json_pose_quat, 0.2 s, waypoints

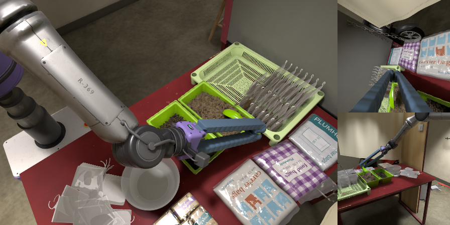R 657 -918 128, 83 -16 -54, -56 -12 -82, 1. Camera 272 -1073 774, 28 48 -83, 80 -59 -7
{"arm": {"position": [0.657, -0.918, 0.128], "rotation": [0.264, -0.631, 0.608, -0.402], "gripper": 0.001}}

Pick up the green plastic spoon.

{"arm": {"position": [0.656, -0.901, 0.157], "rotation": [0.234, -0.680, 0.568, -0.401], "gripper": 0.000}}
